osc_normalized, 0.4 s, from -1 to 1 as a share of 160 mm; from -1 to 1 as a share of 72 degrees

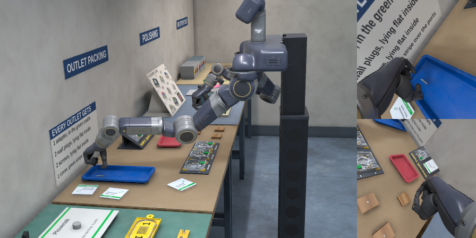R 347 -397 126, 1 0 -100, 87 49 0, 0, tips 17 39 106, 19 51 107, 6 43 69, -10 41 61, -21 40 55. L 693 232 44, 0 0 -100, -90 43 0, 19, tips 16 -24 106, 17 -71 108, 7 -43 74, -10 -40 66, -22 -39 60. Base. Camera -10 1887 756, 20 -94 -28, -98 -19 -4

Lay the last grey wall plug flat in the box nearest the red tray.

[0.000, 0.000, 0.000, 0.000, 0.000, 0.000, 1.00, 0.000, 0.000, 0.000, 0.000, 0.000, 0.000, 0.000, 0.000, 0.000, 0.000, 0.000, 0.000, 0.000, 0.000, 0.000, 0.011, 0.014, -0.006, 0.000, 0.002, -0.068, 0.62, 0.000, 0.000, 0.000, 0.000, 0.000, 0.000, 0.000, 0.000, 0.000, 0.000, 0.000, 0.000, 0.000, 0.000, 0.000, 0.000, 0.000, 0.000]
